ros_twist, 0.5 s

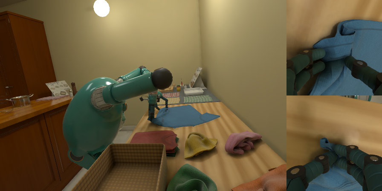R 332 -69 827, -16 0 -99, 2 100 0, 0, tips 0 -5 144, 12 8 146, -12 9 146. L 448 173 806, 41 -2 -91, 91 11 41, 29, tips 0 24 145, 12 -22 147, -12 -22 146. Base. Camera 301 -1035 1156, 0 98 -18, 99 -2 -12

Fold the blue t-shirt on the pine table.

right_twist: {linear: {x: -0.038, y: 0.001, z: -0.029}, angular: {x: -0.01, y: -0.16, z: 0.00}}
right_gripper: {position: 0.000}
right_thumb: {thumb_x: 0.000, thumb_y: 0.000, thumb_z: 0.000}
right_index: {index_x: 0.000, index_y: 0.000, index_z: 0.000}
right_middle: {middle_x: 0.000, middle_y: 0.000, middle_z: 0.000}
left_twist: {linear: {x: 0.000, y: 0.000, z: 0.001}, angular: {x: 0.00, y: 0.00, z: 0.00}}
left_gripper: {position: 0.033}
left_thumb: {thumb_x: 0.000, thumb_y: 0.000, thumb_z: 0.000}
left_index: {index_x: 0.000, index_y: -0.001, index_z: -0.002}
left_middle: {middle_x: 0.000, middle_y: 0.000, middle_z: 0.000}
cmd_vel: {linear: {x: 0.000, y: 0.000}, angular: {z: 0.000}}
